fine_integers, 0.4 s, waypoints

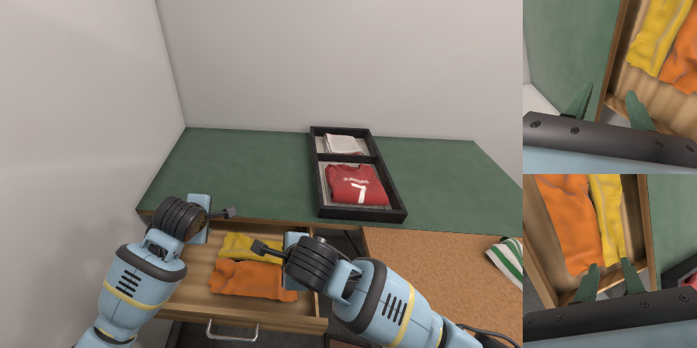R 448 -28 858, 50 14 -85, 86 0 51, 35. L 532 186 882, 61 0 -80, -80 0 -61, 52. Base. Head 5 42. Camera 141 7 1412, 74 6 -67, 9 -100 0
44751,-2789,85811,19323,20072,6786,3473,53189,18589,88204,-18441,18481,-6207,5195,0,0,0,866,7334

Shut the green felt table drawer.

38830,54,85497,18635,19860,8247,3473,51972,19678,90593,-18186,18186,-6488,6245,2,-2,0,863,7305
